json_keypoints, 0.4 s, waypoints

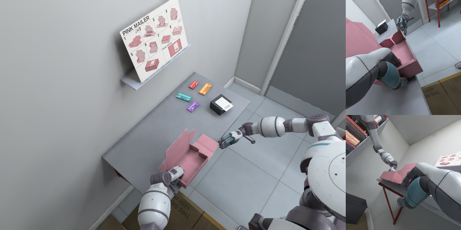R 517 -282 826, 33 83 -45, 16 42 89, 35, tips 22 28 153, 29 88 155, 6 79 151. L 596 117 871, 0 3 -100, -7 100 3, 4, tips 20 -45 152, 30 -67 152, 6 -70 152. Base. Camera 259 449 2212, 41 -42 -81, -76 -64 -5
{"right": {"points": [477.5, -381.5, 879.9, 512.6, -293.4, 801.4, 521.4, -270.2, 850.9], "thumb": [21.5, 27.8, 153.1], "index": [29.4, 88.1, 155.0], "middle": [6.0, 78.9, 151.3]}, "left": {"points": [596.5, 113.4, 991.3, 595.4, 128.8, 871.7, 597.1, 105.2, 871.0], "thumb": [19.8, -44.5, 152.2], "index": [29.6, -67.4, 152.2], "middle": [5.8, -69.8, 152.2]}, "base": [0.0, 0.0, 0.000]}

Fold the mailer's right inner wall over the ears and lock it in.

{"right": {"points": [480.6, -359.1, 939.7, 514.0, -273.9, 855.6, 524.4, -245.9, 913.0], "thumb": [21.5, 26.3, 153.1], "index": [29.3, 89.6, 154.5], "middle": [6.0, 95.1, 156.0]}, "left": {"points": [596.1, 111.2, 982.4, 594.3, 123.7, 862.7, 595.7, 103.7, 862.3], "thumb": [24.4, -71.4, 142.0], "index": [29.2, -55.4, 147.1], "middle": [6.1, -63.9, 150.2]}, "base": [0.3, 0.1, 0.001]}
